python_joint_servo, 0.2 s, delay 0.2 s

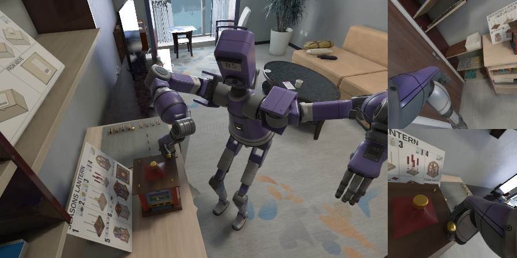R joints 147 19 -116 102 105 -104 161, 463 -111 210, 0 4 -100, 3 -100 -4, 16, tips 9 30 123, 24 61 125, 7 62 125, -10 42 56. L joints 92 121 -37 106 115 -78 -4, 300 500 368, 0 0 -100, -100 0 0, 96, tips 15 12 123, 21 -106 124, 4 -106 125, -13 -107 122. Torso joints 424. Base. Camera 860 422 893, -57 -53 -63, -66 75 -4
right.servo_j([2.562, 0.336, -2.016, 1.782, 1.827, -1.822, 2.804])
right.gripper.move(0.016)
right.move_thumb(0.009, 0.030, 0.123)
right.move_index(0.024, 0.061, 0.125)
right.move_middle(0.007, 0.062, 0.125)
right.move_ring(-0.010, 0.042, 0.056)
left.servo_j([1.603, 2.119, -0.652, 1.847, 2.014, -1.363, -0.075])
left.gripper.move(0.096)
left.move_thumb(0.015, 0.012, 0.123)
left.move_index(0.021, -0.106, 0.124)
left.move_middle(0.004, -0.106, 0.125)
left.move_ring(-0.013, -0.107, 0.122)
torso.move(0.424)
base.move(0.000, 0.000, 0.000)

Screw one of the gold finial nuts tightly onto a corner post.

right.servo_j([2.561, 0.336, -2.016, 1.779, 1.828, -1.820, 2.803])
right.gripper.move(0.020)
right.move_thumb(0.009, 0.028, 0.124)
right.move_index(0.024, 0.064, 0.125)
right.move_middle(0.007, 0.065, 0.125)
